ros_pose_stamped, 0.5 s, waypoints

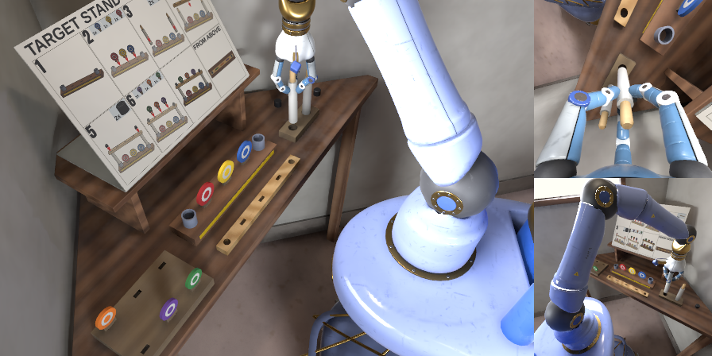R 344 -380 953, 0 0 -100, 91 -42 0, 15, tips 0 -13 145, 15 9 146, -13 8 145. Base. Camera 286 490 1620, 9 -65 -75, -99 -13 -1
pose: {position: {x: 0.3444, y: -0.3803, z: 0.9529}, orientation: {x: -0.841, y: -0.541, z: 0.000, w: 0.001}}
gripper: {position: 0.0148}
thumb: {thumb_x: 0.0000, thumb_y: -0.0135, thumb_z: 0.1452}
index: {index_x: 0.0148, index_y: 0.0094, index_z: 0.1456}
middle: {middle_x: -0.0133, middle_y: 0.0075, middle_z: 0.1454}
base: {forward: 0.0000, left: 0.0000, turn_left: 0.000}

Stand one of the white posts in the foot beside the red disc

pose: {position: {x: 0.3901, y: -0.3010, z: 1.0124}, orientation: {x: -0.841, y: -0.541, z: 0.001, w: 0.002}}
gripper: {position: 0.0222}
thumb: {thumb_x: 0.0000, thumb_y: 0.0129, thumb_z: 0.1277}
index: {index_x: -0.0185, index_y: -0.0108, index_z: 0.1182}
middle: {middle_x: 0.0200, middle_y: -0.0111, middle_z: 0.1172}
base: {forward: 0.0003, left: -0.0001, turn_left: 0.000}
